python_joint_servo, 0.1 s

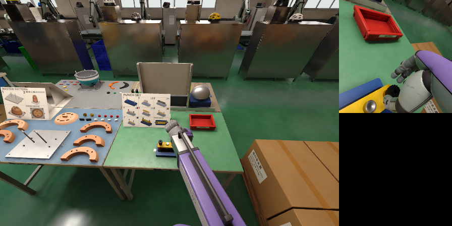R joints -27 83 92 -37 -76 84, 640 186 135, 0 0 -100, 65 -76 0, 36, tips 15 22 122, 21 73 123, 4 72 123, -12 74 120, -28 75 108. Torso joints 706. Base. Camera 39 187 894, 74 13 -66, 17 -98 0
arm.servo_j([-0.476, 1.448, 0.092, -0.649, -1.330, 1.458])
arm.gripper.move(0.036)
arm.move_thumb(0.015, 0.022, 0.122)
arm.move_index(0.021, 0.073, 0.123)
arm.move_middle(0.004, 0.072, 0.123)
arm.move_ring(-0.012, 0.074, 0.120)
arm.move_little(-0.028, 0.075, 0.108)
torso.move(0.706)
base.move(0.000, 0.000, 0.000)

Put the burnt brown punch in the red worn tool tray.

arm.servo_j([-0.489, 1.444, 0.116, -0.622, -1.196, 1.275])
arm.move_thumb(0.014, 0.022, 0.122)
arm.move_middle(0.004, 0.074, 0.123)
arm.move_little(-0.028, 0.075, 0.107)
